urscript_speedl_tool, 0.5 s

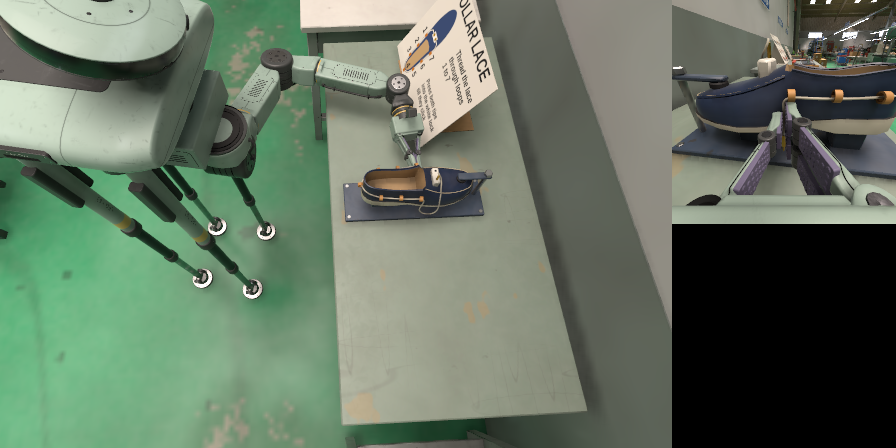R 224 938 534, 17 11 -98, -99 0 -17, 2. Base. Camera 1024, 0 93 36, 100 0 0

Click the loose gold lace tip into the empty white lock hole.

speedl(in_tool([-0.002, -0.019, -0.017, 0.17, 0.00, -0.02]), a=5)
rq_move(254)
set_base([0.000, 0.000, 0.000])
